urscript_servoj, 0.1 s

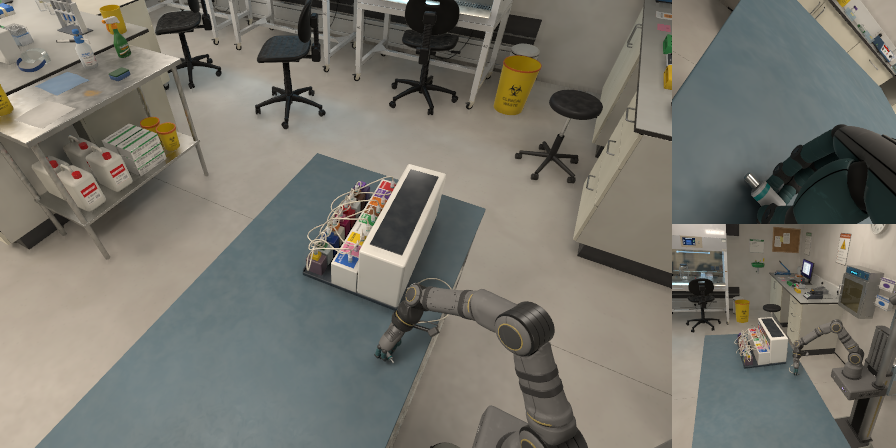R joints 40 35 13 99 37 55 -117, 466 -104 863, 0 0 -100, 43 90 0, 8, tips 12 28 104, 19 49 105, 5 49 105. Torso joints 525. Base. Camera 325 433 1977, 34 -60 -72, -87 -49 -1
servoj([0.6927, 0.6183, 0.2332, 1.7277, 0.6399, 0.9515, -2.0461])
rq_move(228)
set_thumb([0.012, 0.028, 0.104])
set_index([0.019, 0.049, 0.105])
set_middle([0.005, 0.049, 0.105])
set_torso([0.525])
set_base([0.000, 0.000, 0.0000])

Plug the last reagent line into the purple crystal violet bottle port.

servoj([0.6243, 0.6883, 0.2656, 1.6266, 0.5369, 1.0651, -2.1028])
rq_move(255)
set_thumb([0.015, 0.044, 0.098])
set_index([0.018, 0.041, 0.102])
set_middle([0.005, 0.041, 0.101])
